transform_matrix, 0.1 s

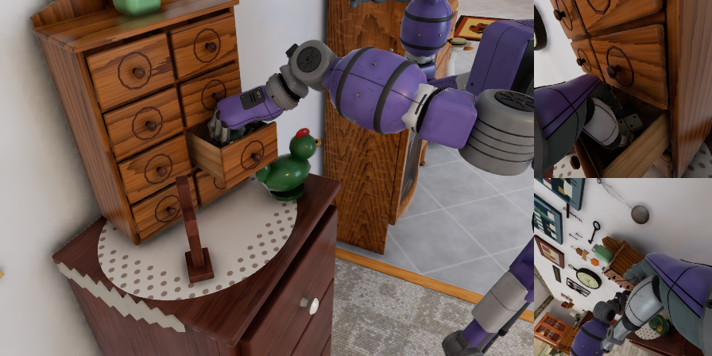R 262 -364 343, 55 83 -1, 83 -55 3, 96, tips 15 -12 123, 21 106 124, 4 106 125, -13 107 122. L 628 -272 142, 22 -36 -91, -97 -2 -23, 12, tips 15 -28 124, 15 -67 125, 6 -44 68, -10 -42 60. Camera 769 439 564, -23 -78 -58, -95 32 -5
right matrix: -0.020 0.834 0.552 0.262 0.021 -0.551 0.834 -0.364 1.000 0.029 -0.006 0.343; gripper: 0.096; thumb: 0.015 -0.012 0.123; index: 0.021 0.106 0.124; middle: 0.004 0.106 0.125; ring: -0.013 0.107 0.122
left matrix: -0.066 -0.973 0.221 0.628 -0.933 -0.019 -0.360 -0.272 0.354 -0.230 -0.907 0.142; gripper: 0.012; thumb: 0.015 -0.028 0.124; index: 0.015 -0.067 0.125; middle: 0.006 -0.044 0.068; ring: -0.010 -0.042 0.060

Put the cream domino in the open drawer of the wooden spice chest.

right matrix: -0.020 0.834 0.552 0.262 0.021 -0.551 0.834 -0.364 1.000 0.028 -0.006 0.343
left matrix: -0.066 -0.973 0.222 0.628 -0.933 -0.019 -0.360 -0.274 0.354 -0.231 -0.906 0.130; gripper: 0.000; thumb: 0.015 -0.032 0.123; index: 0.016 -0.063 0.124
